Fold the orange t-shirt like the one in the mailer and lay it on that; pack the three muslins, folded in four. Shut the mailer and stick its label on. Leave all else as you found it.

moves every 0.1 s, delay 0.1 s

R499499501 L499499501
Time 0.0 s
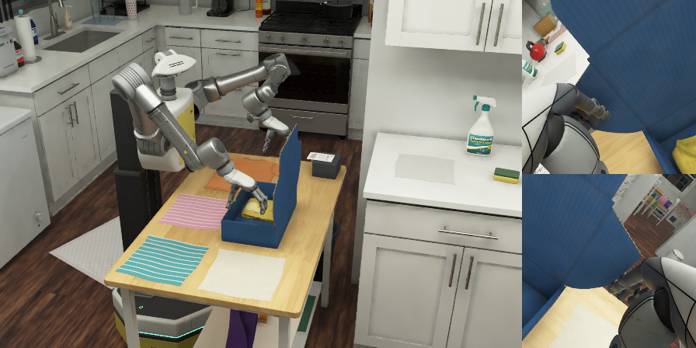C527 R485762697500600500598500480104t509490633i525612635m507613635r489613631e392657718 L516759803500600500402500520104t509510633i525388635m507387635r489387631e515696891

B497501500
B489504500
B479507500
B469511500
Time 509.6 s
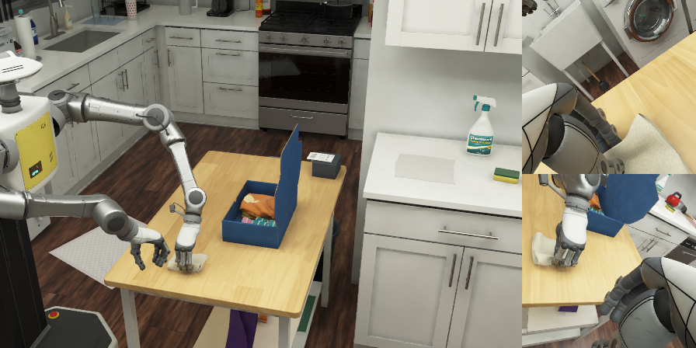C527 R414767621499600500579501562029t515528635i525573636m507573635r489574631e317687576 L432810679500600497519503598010t516465634i525440637m506437636r489440632e403707764

Lt501495500i499508498m500506499r500506500
Lt501492499m500507499r500506500
Lt501496499m500507499
Li499502499m500507499
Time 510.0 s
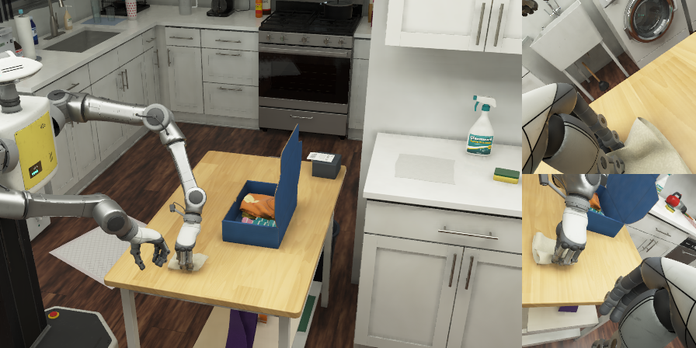C527 R414766621499600500579501562029t515528635i525573636m507573635r489574631e317687576 L432810679500600497519503598003t516464635i525446636m507443637r489447632e403707764

Lt501491498i499504499m500503498
Lt502486497i499506498m499503498
Lt502483495i499506497m499504497
Lt502484495i498507497
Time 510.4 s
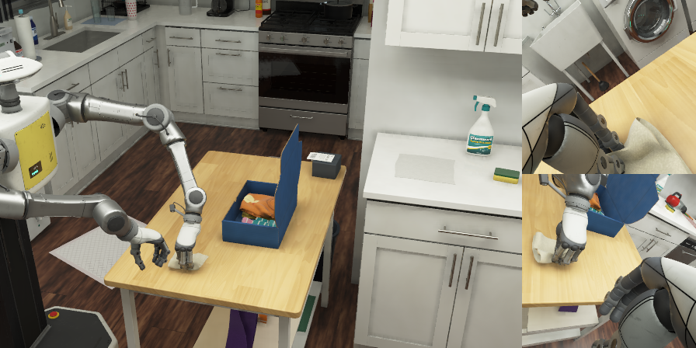C527 R414766621499600500579501562029t515528635i525573636m507573635r489574631e317687576 L432810679500600497519503598002t516463636i526446636m506443636r489448632e403707764

Lt502484495
Lt502485496
Lt502485496
L499496502t502485496
L498490503t502485496
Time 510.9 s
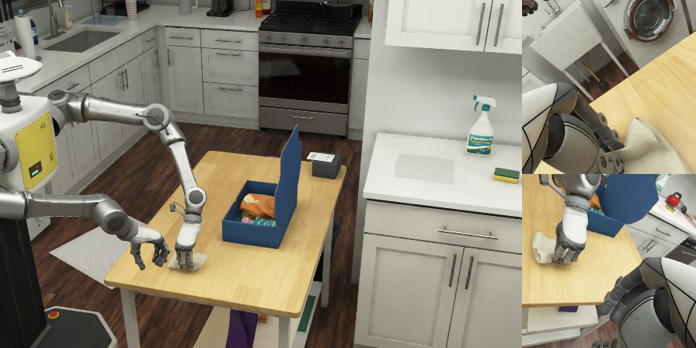C527 R414767621499600500579501562029t515528635i525573636m507573635r489574631e317687576 L432810680500600497519503598002t516462635i525446636m506443636r489448632e403706764

L499486503t502485495
L499484502t502486495
R498498502500500499500 L499484503t502486495
R499499502 L498485503t502486496
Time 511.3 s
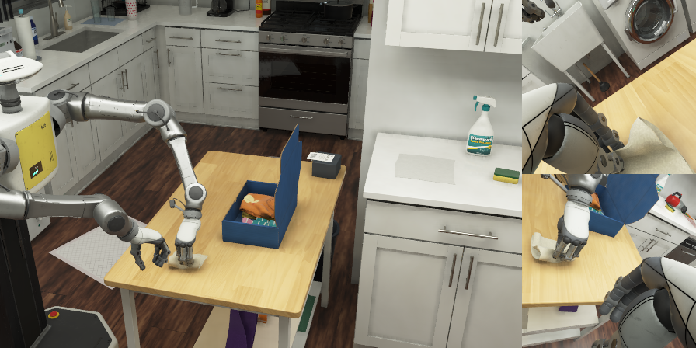C527 R414766621500600500579500562029t515528635i525573636m507573635r489574631e317687576 L432804680500600497519503598000t516462635i525446636m506444635r489448632e404701765

L499490502t502486496
Lt502486496
R499499501 Lt502486496
Lt502486496
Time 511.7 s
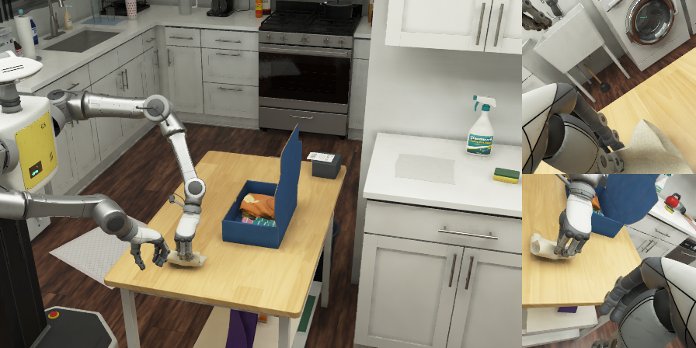C527 R415767621500600500579500562029t515528635i525573636m507573635r489574631e317687576 L432801680500600497519503598000t516462635i525446636m506444635r489448632e404699766

Lt502486496
Lt502486495
Lt502486495
L499499502t502486496
Lt502486496
Lt502486496
Lt502486496
Lt502486496
L498495503t502486496
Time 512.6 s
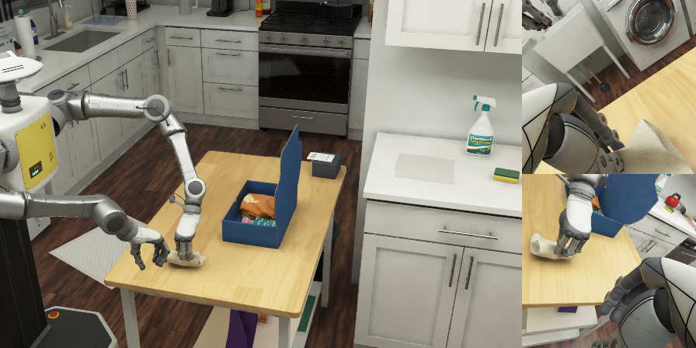C527 R414767621500600500579500562029t515528635i525573636m507573635r489574631e317687576 L432801681500600497519503598000t516462635i525446636m506444635r489448632e404699766

L498490505500499500500t502486495
L497483508500497500500t502486495
L496476511501496500500t502486496
L497472514501496500500t502486496
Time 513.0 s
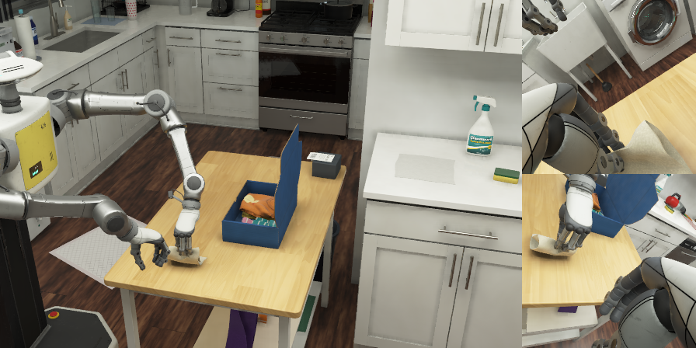C527 R414767621500600500579500562029t515528635i525573636m507573635r489574631e317687576 L431795683500600497516503599000t516462635i525446636m506444635r489448632e404692770

L497470515501496500500t502486496
L498471515501495501500t502486496
L500472515501495501500t502486496
L501474515501495500500t502486496
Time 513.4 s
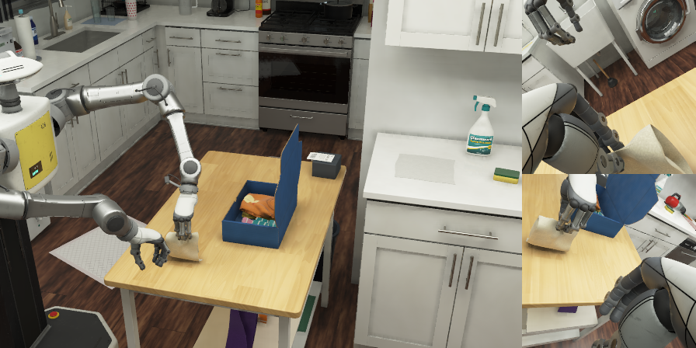C527 R414767621500600500579500562029t515528635i525573636m507573635r489574631e317687576 L430783689500600498509502600000t516462635i525446636m506444635r489448632e403680776

L501476515501495500500t502486496
L502479515501493500500t502486495
L504480515501490500500t502486495
L505482515501488500500t502486496
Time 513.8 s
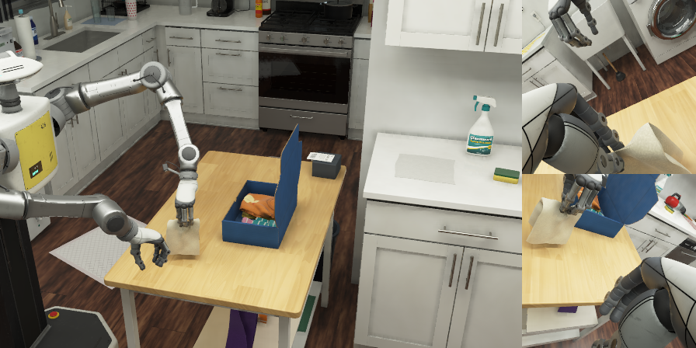C527 R414767621500600500579500562029t515528635i525573636m507573635r489574631e317687576 L432774695500600500498500600000t516462635i525446636m506444635r489448632e400671781

L507482514500488500500t502486496
L510482513500488500500t502486496
L512483513500488500500t502486496
L513483513500488500500t502486496
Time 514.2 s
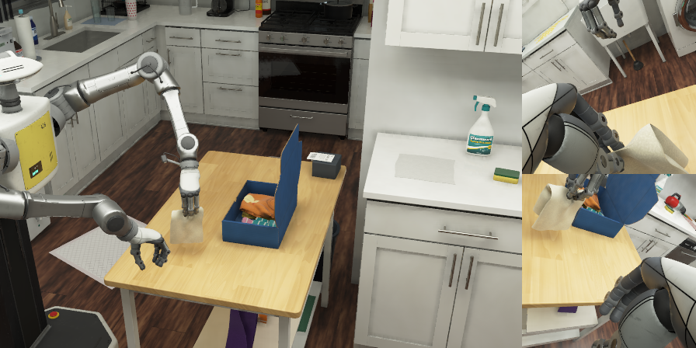C527 R414767621500600500579500562029t515528635i525573636m507573635r489574631e317687576 L436767701500600500480500598000t516462635i525446636m506444635r489448632e397664786

L515484513500487500500t502486496
L516485514500487500500t502486496
L517486514500488500500t502486496
L517488513500488500500t502486496
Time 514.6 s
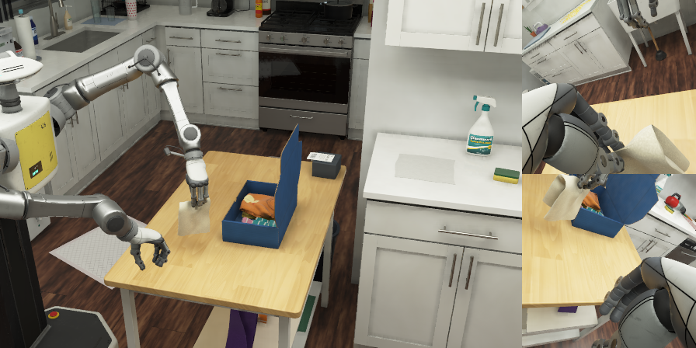C527 R414767621500600500579500562029t515528635i525573636m507573635r489574631e317687576 L444760707500600500460500592000t516461635i525446636m506444635r489448632e395658788

L517489513500488500500t502486496
L517491514501487499500t502486496
L517492514501487499500t502486496
L517494514500488499500t502486495
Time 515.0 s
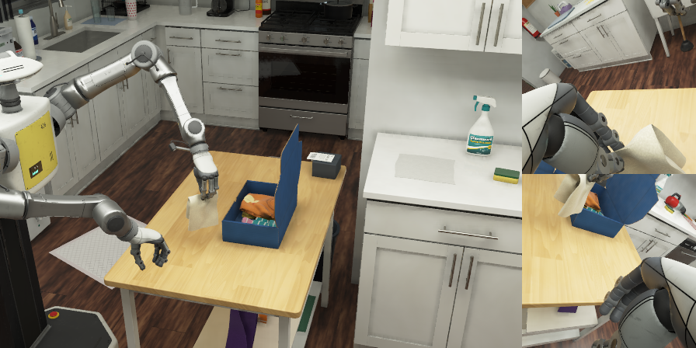C527 R414767621500600500579500562029t515528635i525573636m507573635r489574631e317687576 L451757711500600500445500584000t516461635i525446636m506444635r489448632e393654787

L517496515500488500500t502486495
L517497517500487500500t502486496
L517496515500488499500t502486496
L517497516500488499500t502486496
